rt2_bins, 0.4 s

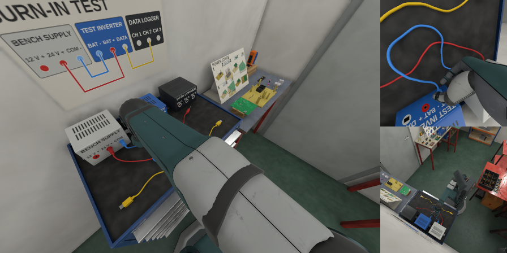R 30 604 1015, 47 65 -59, -71 -11 -69, 14, tips 15 27 125, 15 67 125, 6 44 73. Base. Head 55 50. Camera -16 236 1441, 37 53 -77, 82 -57 0

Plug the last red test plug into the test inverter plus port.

0 172 111 153 123 157 51 88 128 102 128 128 152 128 128 128 130 128 128 128 128 128
